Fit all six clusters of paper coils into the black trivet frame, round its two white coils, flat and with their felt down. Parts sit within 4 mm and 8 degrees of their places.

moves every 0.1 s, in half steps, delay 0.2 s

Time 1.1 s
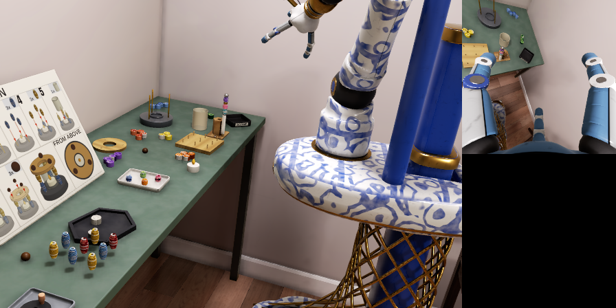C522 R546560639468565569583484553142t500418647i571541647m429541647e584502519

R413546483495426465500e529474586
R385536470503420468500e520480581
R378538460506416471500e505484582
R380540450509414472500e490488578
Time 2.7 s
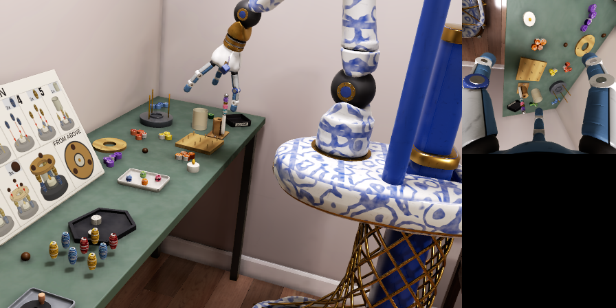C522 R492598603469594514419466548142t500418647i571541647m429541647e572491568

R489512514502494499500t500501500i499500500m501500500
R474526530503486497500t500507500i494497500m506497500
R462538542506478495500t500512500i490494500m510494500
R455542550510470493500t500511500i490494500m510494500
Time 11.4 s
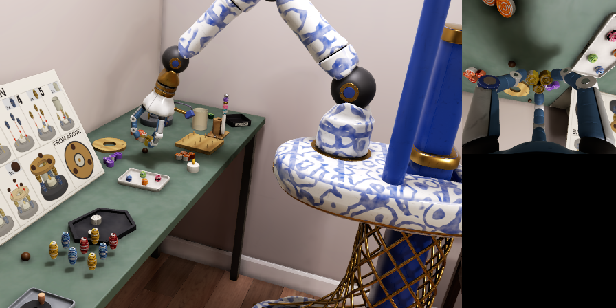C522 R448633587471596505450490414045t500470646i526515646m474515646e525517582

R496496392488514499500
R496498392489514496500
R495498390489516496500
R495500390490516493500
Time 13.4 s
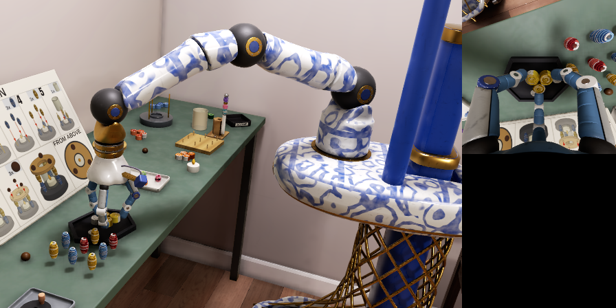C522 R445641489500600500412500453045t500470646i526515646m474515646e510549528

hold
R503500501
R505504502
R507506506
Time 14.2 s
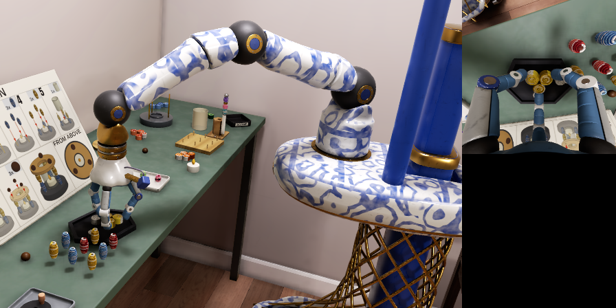C522 R447643490500600499412500452045t500470646i526515646m474515646e510548529

R501508502
R500510500
R500508500
R500508500
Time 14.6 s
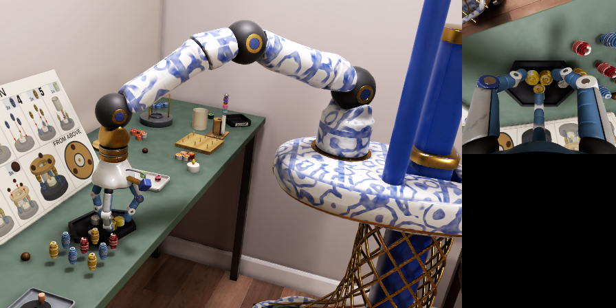C522 R447645490501600499412500453045t500470646i526515646m474515646e510548529

R500508500
R500508500
R502506499
hold
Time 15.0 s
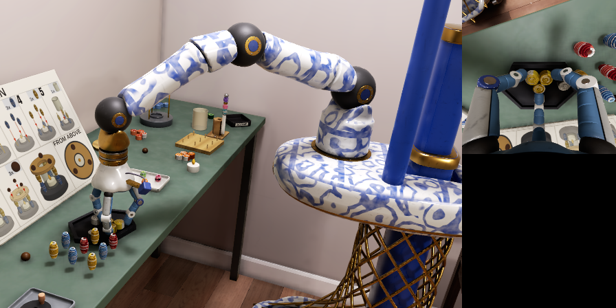C522 R447646490501600499412500453045t500470646i526515646m474515646e510549529

R502500499
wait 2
Rt500508497i490493496m511495496
Rt500504499i495496498m505498498
Rt500499500i500501500m499500500
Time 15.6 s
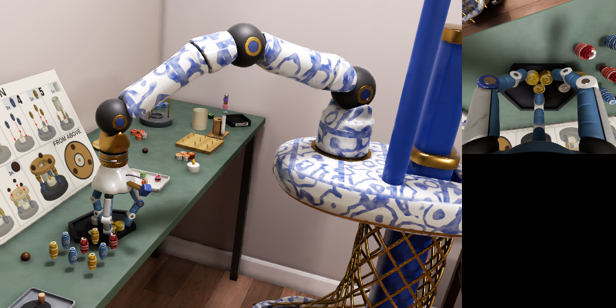C522 R448647490501600499412500453045t500470646i526515646m474515646e510549529

Ri500501500m499500500
Rt500498500i501501500m498500500
Rt500498500i502501500m498501500
Rt500498500
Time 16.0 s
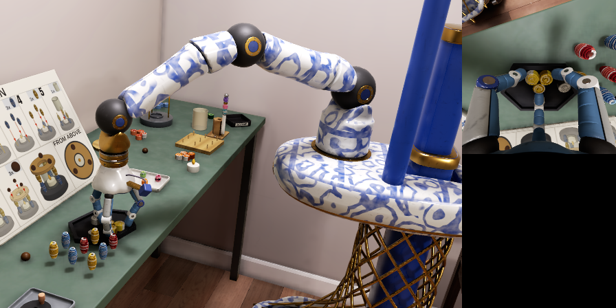C522 R448647490501600499412500453048t500468646i527516647m472516646e510549529

Ri502501500
Rm499501500
R500494500
R500486500
R500474500
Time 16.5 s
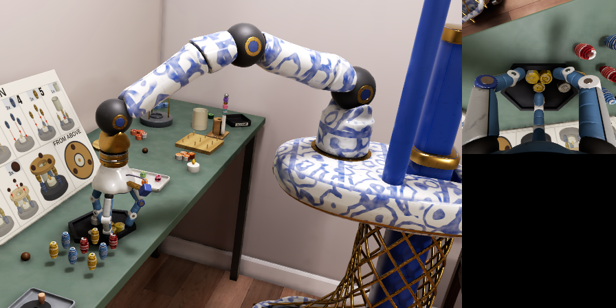C522 R448647490501600499412500453052t500466646i530517647m471517646e510549529

R500460500t500499500
R500450500
R501450502m499500500
R500464500
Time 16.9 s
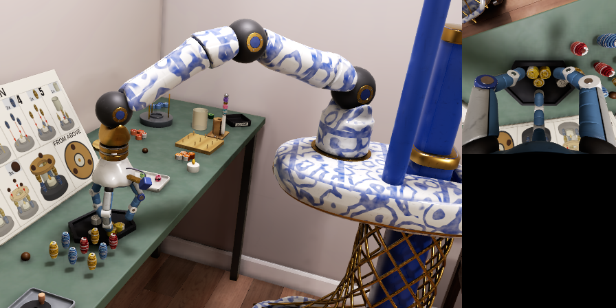C522 R447642490500600499412500452053t500466646i530518647m470517646e511546529

hold
hold
hold
R500498504498502501500t500499500i501500500m499501500
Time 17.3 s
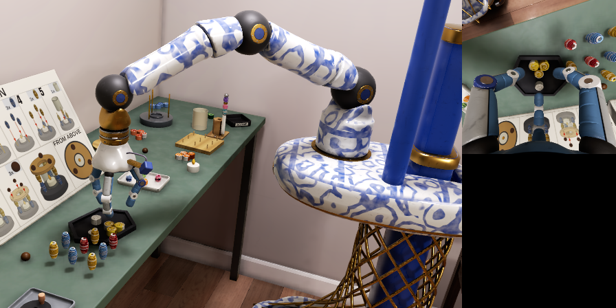C522 R448634490500600499412500452054t500465646i530518647m470517646e512542530

R504494522499508503500t500498500i502501500m498501500
R508492547497514508500
R515488575493526514500
R519484597490538522500
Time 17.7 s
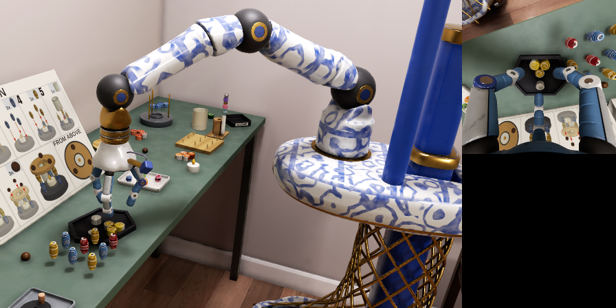C522 R448634492500600498411499455056t500464646i530518647m469518646e513540531

R519484608489546523500
R519484608488548521500
R519484608489548518500
R519484608491546513500
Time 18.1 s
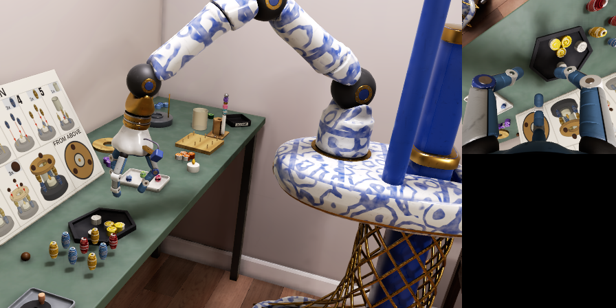C522 R450631510484599494404484479058t500463646i532519647m468518646e520522541

R519486608492544506500
R519488608493542503500
R523492606495540498500
R525496605496540495500
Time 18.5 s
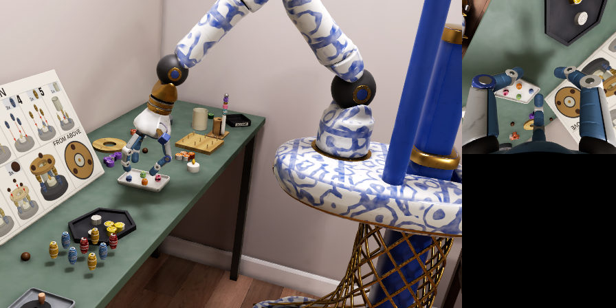C522 R454628533472596494405473514058t500463646i532519647m468518646e528512550

R526502605497540493500
R528504604496540491500
R532508602496540486500
R533508604495540485500
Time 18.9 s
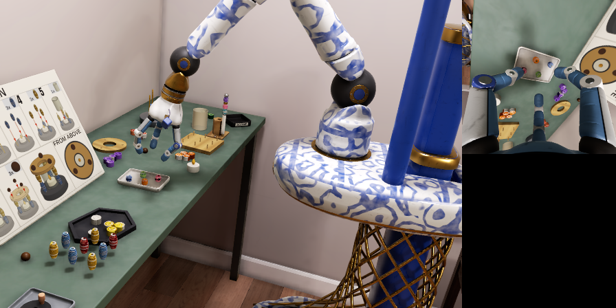C522 R459627556473596498413476542058t500463646i532519647m468518646e532508559

R532510602495540485500
R534510601494542483500
R534514601495542480500
R533520599496540482500
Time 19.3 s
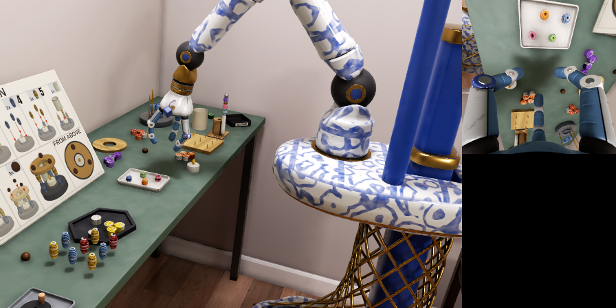C522 R466629578483598501427487567058t500463646i532519647m468518646e532508567

R534534588497536484500
R530542570499528487500
R524542546500518491500
R516536526500510496500
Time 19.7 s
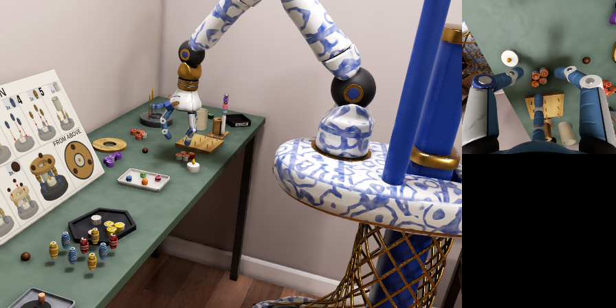C522 R473634599496600500449498586058t500463646i532519647m468518646e527513575

R507520510
R501508502
R500500500
hold
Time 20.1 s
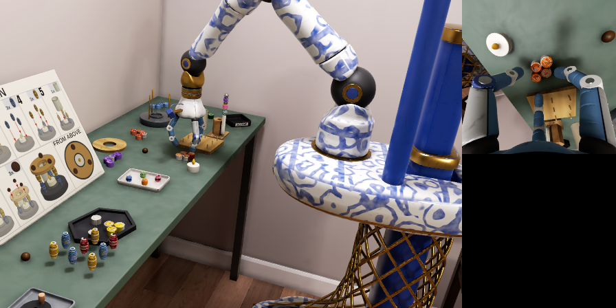C522 R477642605500600499457501590058t500463646i532519647m468518646e523518579

hold
hold
R492510497
R488522497501502502500
R490530498
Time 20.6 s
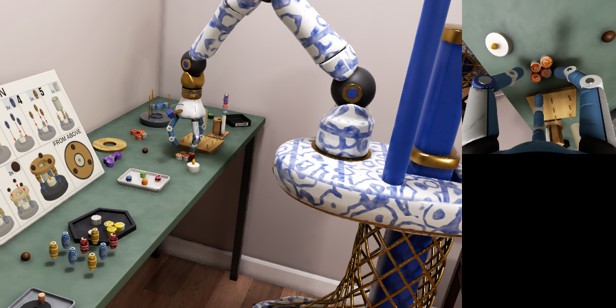C522 R477642605500600500457500590058t500463646i532519647m468518646e523518579

R496530500
R500524500
R500518500
hold
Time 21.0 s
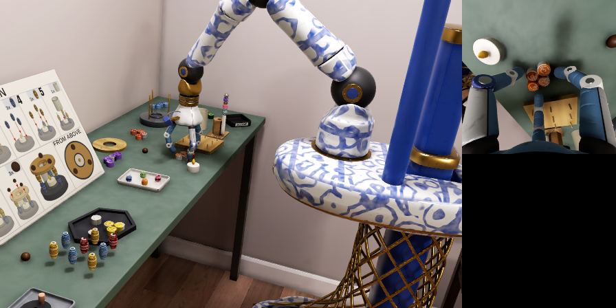C522 R475648605499600500458500591058t500463646i532519647m468518646e520522579

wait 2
Rt500503500i498498500m502499500
R500500500t500505500i496497500m504498500
Ri496497500
Rt500505500i495498500m504498500
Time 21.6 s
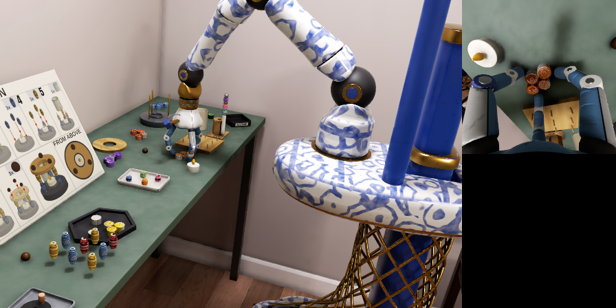C522 R475650605499600500458500591058t500463646i532518647m468518646e519523580

Rt500505500i495498500m504498500
Rt500505500i495498500m504498500
Rt500501500i499499500m501500500
Rt500503499i495496498m504497499
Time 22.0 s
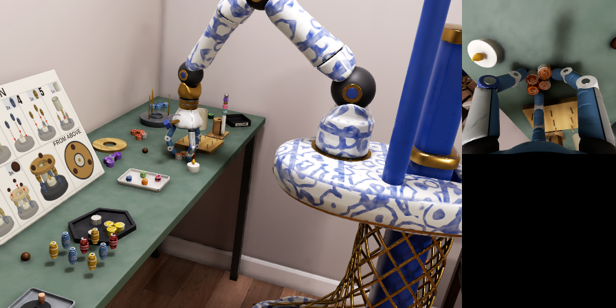C522 R475650605499600500458500591046t500470647i527516647m472516647e519523580

Rt500507497i491494496m509495496
Rt500509497i488493495m511493496
Rt500509497i490493496
R500494500
R500488500
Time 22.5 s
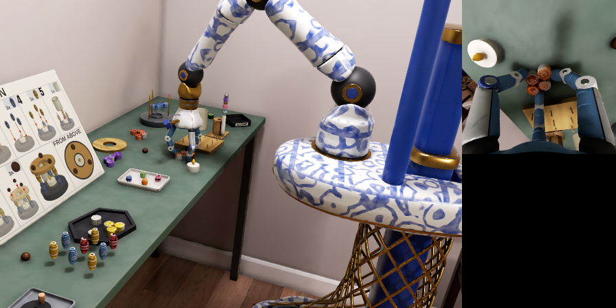C522 R475650605499600500458500591043t500470646i525515646m475515646e519523580

R500480500m508494497
R500474500
R500470500
R500472500
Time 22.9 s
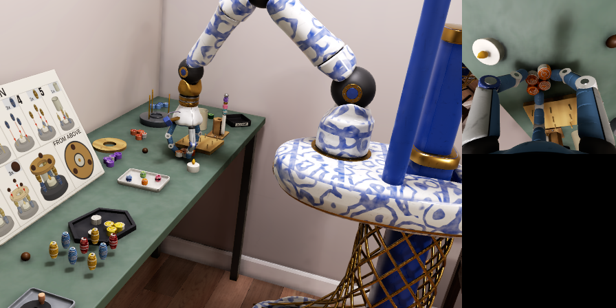C522 R475647605499600500458500591043t500470646i525515646m475515646e520522579

R500482500
hold
R500500500
hold
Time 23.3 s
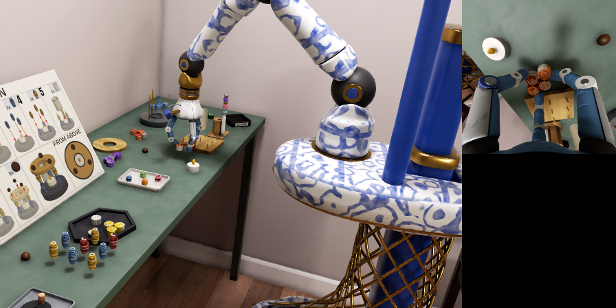C522 R475642605499600500458500591043t500470646i525515646m475515646e523519578

R499498498m508493497
R491482491498496501500
R479466479499488503500
R467456458502474508500
R460456437504460514500
R458466423508448516500t500509497i492492497m508493497
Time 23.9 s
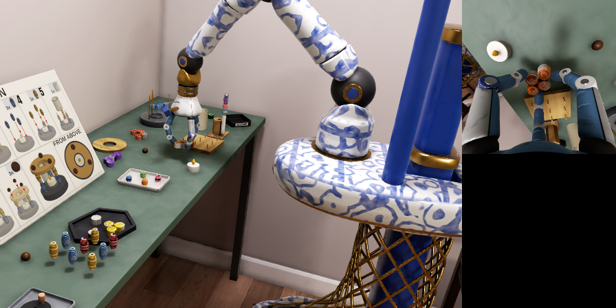C522 R473638603498600499454500589043t500470646i524515646m474515646e524517577

R459480417508444516500
R461490412508444516500
R462494408508442518500
R464496404509442515500
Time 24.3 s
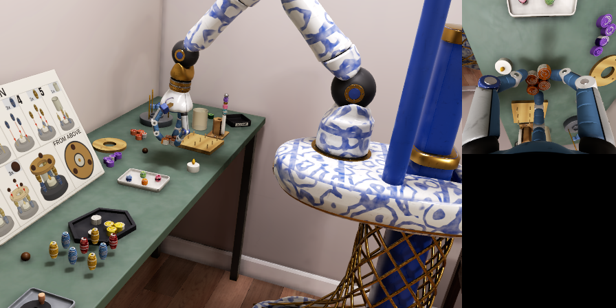C522 R464631588487599502427489568043t500470646i525514646m474515646e528512571

R464498404509444514500
R467502401510444511500
R469506400510444507500
R472508401509444505500
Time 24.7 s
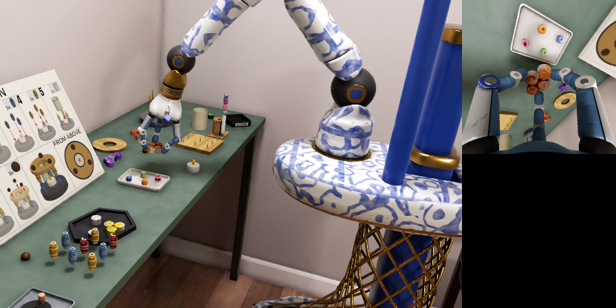C522 R456630568475597501408476531043t500470646i525514646m475515646e528511564

R473510400510444502500m507492497
R476514401512442497500
R478516405512442492500
R480516410512444488500
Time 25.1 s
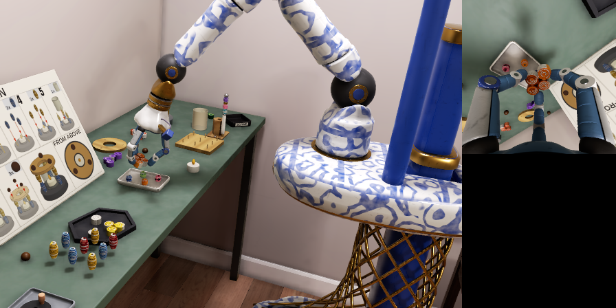C522 R450632546472596497405472489043t500470646i525514646m474514646e524515557

R482514414510444484500
R480516414511444482500
R479518417510446480500
R481520421509450481500
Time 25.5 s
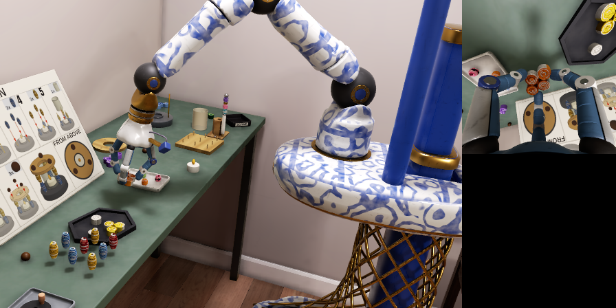C522 R446635526483598496416483448043t500470646i524514646m474514646e517524551

R482520427506456484500
R486518442504468489500
R492516460502480495500
R495508480499490498500
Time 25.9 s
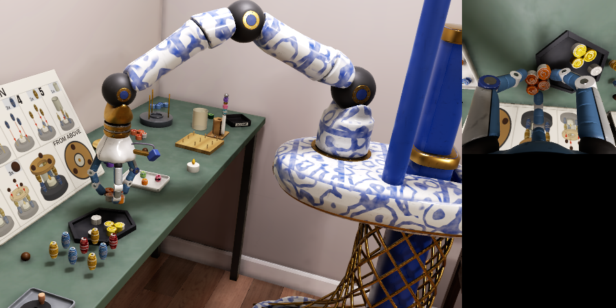C522 R442640509498600499439498420043t500470646i524514646m474514646e508541543

R497502493
hold
Ri493492497
hold
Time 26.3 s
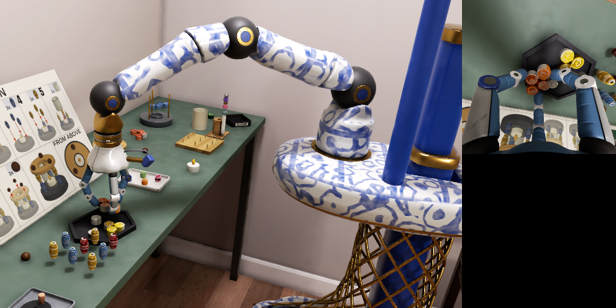C522 R441642504501600500448500415043t500470646i524514646m474514646e507547540

R500504500
R499508498502500499500
R499510498
R499510498
R500512500
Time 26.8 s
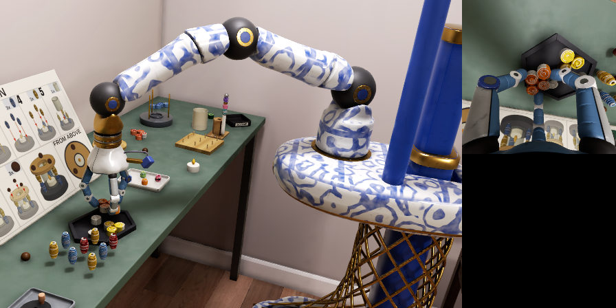C522 R441643504501600500447500415043t500470646i525514646m474514646e506548539

R500512500
R500510500
R500508500
R498506501
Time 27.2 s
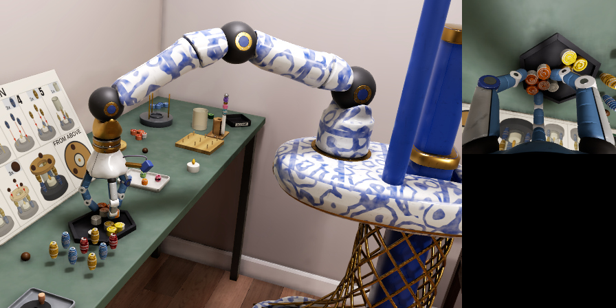C522 R441645504501600500447501415043t500470646i525514646m474514646e506550539

R496504502
hold
Ri494493497m506493497
R501498502
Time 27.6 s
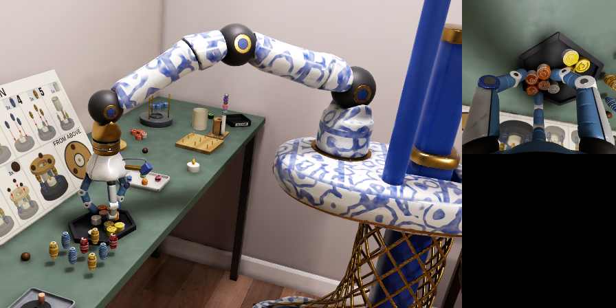C522 R440647504501600500447501415043t500470646i525514646m474514646e506551539

hold
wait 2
Rt500506498i496495499m504496499
Rt500501500i499499500m501499500
Rt500499500i501500500m499500500
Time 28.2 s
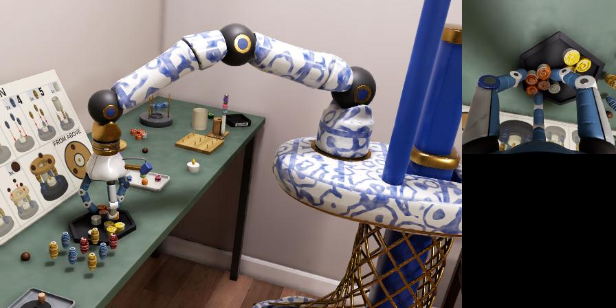C522 R440647504501600500447501415043t500470646i525514646m474514646e506551539

Rt500499500i501501500m499501500
Rt500498500i502501500m498501500
Rt500498500i502501500m498501500
Rm498501500
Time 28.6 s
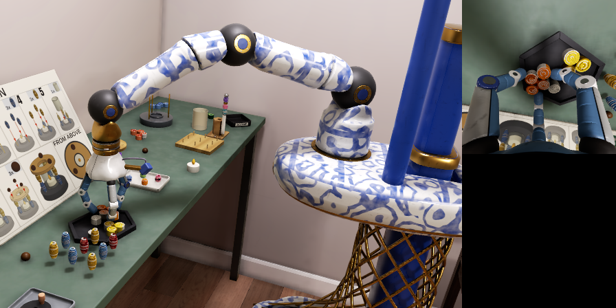C522 R440647504501600500447501415046t500467647i526514647m473515646e506551539

Ri503502500
Rm499501500
hold
R500496500
R500490500
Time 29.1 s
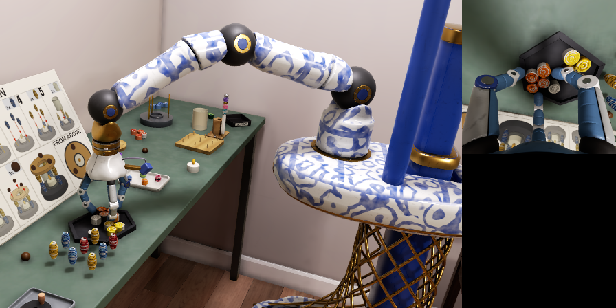C522 R440647504501600500447501415052t500465647i529516647m471516646e506551539

R500478500
R500464500
R500452500
R500450500
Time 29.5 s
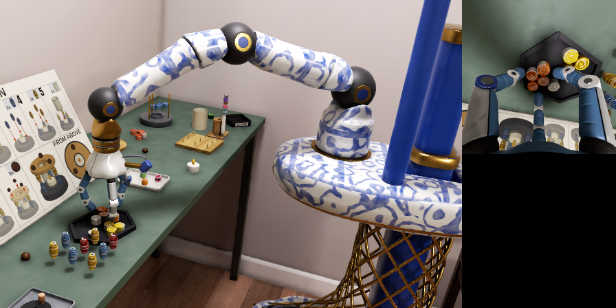C522 R440644504501600500447501415053t500465647i530517647m471516646e506550539

R500460500
R500478500
hold
hold
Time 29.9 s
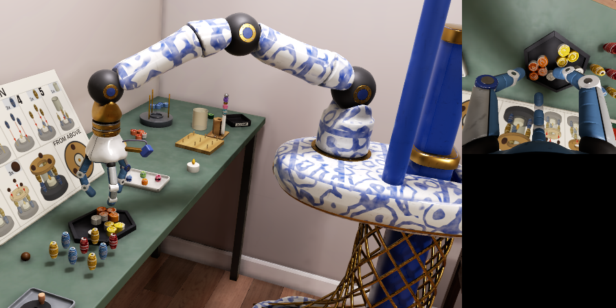C522 R440635504501600500447501415053t500465647i530517647m471516646e508545540

hold
R505496520498502505500t500496500i503502500m496503501
R509490542496504511500t500494500i505503500m495504501
R517482569495506518500m495503500
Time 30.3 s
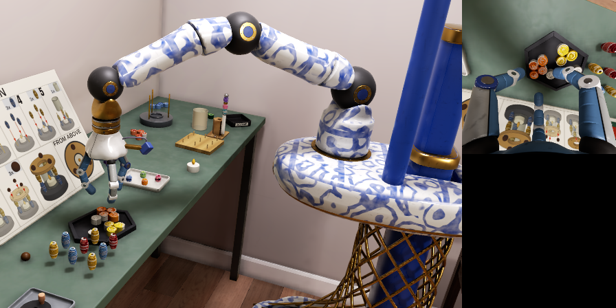C522 R440634504501600500447500415053t500465647i530517647m471516646e508545540

R522478585493508523500
R524476595493510519500
R522476600497510512500
R521478598500510509500
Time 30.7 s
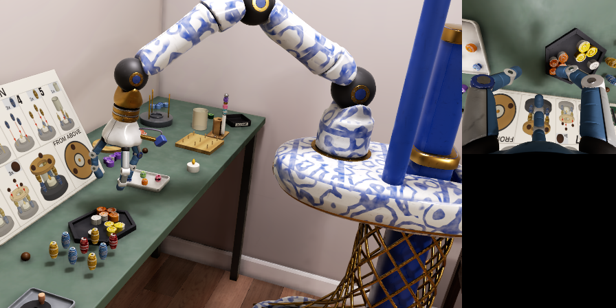C522 R443630519486599496444489418064t500460647i534520647m466520647e514529549

R522478596500512509500
R522478589501510513500
R519482579500508515500
R514486559501506511500
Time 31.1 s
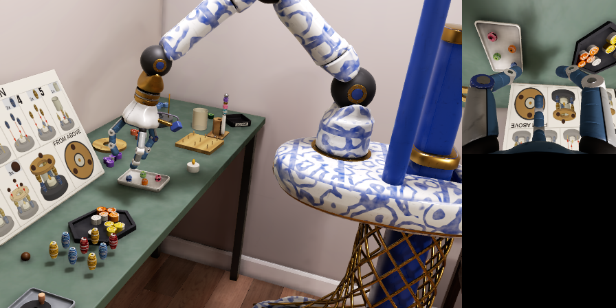C522 R447626540478597497439483423064t500460647i535520647m465520646e522517560

R509490542501504506500
R503496521
hold
hold
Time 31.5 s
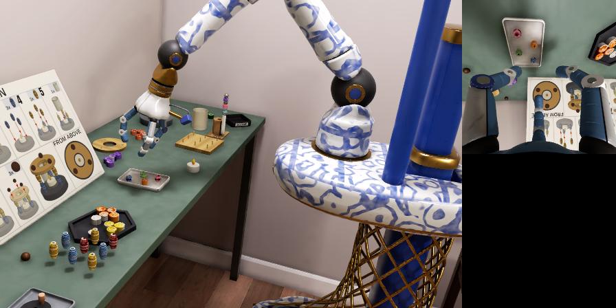C522 R450623552470595498437479425065t500460647i535520647m465520646e529511565

hold
hold
B504499498
B511496496
B519493493
